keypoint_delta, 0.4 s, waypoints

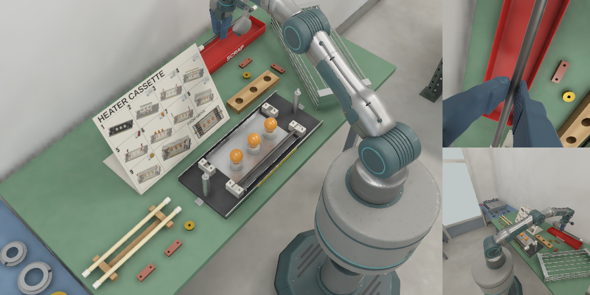R -16 1230 1388, -12 99 2, 76 10 -64, 12. Base. Camera 1347, -1 82 58, 100 2 0

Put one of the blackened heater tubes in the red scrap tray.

R501540498505500496490499508 B500500500
